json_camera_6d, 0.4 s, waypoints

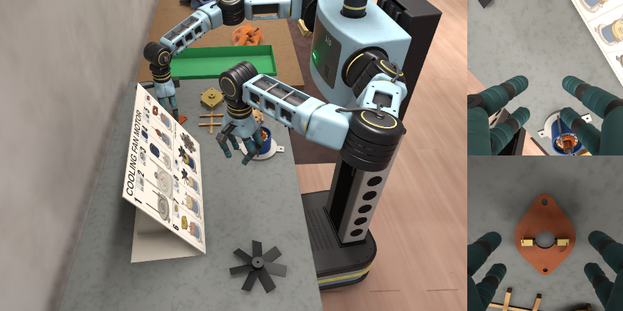R -230 -159 1326, 3 71 71, -29 -67 68, 84, tips 18 -50 131, 19 50 131, -19 50 131, -19 -50 131. L 18 -8 972, 3 71 71, -84 -36 40, 32, tips 19 24 131, 19 -24 131, -19 -24 131, -19 24 131. Base. Camera 866, -3 -71 -70
{"right": {"position": [-0.230, -0.159, 1.326], "rotation": [-0.956, 0.228, -0.187, -0.293, -0.669, 0.683], "gripper": 0.084, "thumb": [0.018, -0.050, 0.131], "index": [0.019, 0.050, 0.131], "middle": [-0.019, 0.050, 0.131], "ring": [-0.019, -0.050, 0.131]}, "left": {"position": [0.018, -0.008, 0.972], "rotation": [-0.536, 0.606, -0.587, -0.844, -0.363, 0.396], "gripper": 0.032, "thumb": [0.019, 0.024, 0.131], "index": [0.019, -0.024, 0.131], "middle": [-0.019, -0.024, 0.131], "ring": [-0.019, 0.024, 0.131]}, "base": [0.000, 0.000, 0.000]}

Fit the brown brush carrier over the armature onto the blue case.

{"right": {"position": [-0.227, -0.134, 1.351], "rotation": [-0.953, 0.234, -0.192, -0.301, -0.668, 0.681], "gripper": 0.084, "thumb": [0.019, -0.050, 0.131], "index": [0.019, 0.050, 0.131], "middle": [-0.019, 0.050, 0.131], "ring": [-0.019, -0.050, 0.131]}, "left": {"position": [0.018, -0.008, 0.972], "rotation": [-0.536, 0.605, -0.588, -0.844, -0.362, 0.397], "gripper": 0.032, "thumb": [0.019, 0.024, 0.131], "index": [0.019, -0.024, 0.131], "middle": [-0.019, -0.024, 0.131], "ring": [-0.019, 0.024, 0.131]}, "base": [0.000, 0.000, 0.000]}
